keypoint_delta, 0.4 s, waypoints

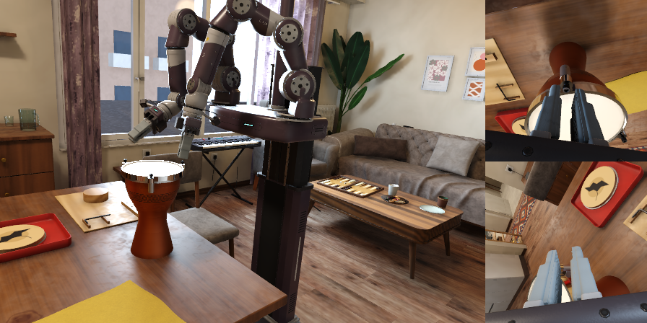R -356 234 1165, -56 55 -61, -15 66 73, 17. L -175 267 1096, -17 97 -15, 35 -8 -93, 17. Base. Camera 575, 2 24 97, 100 -8 0

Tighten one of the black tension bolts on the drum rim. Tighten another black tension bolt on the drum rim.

R485479460522550525518534535 L494494493533510529491498491 B500500500
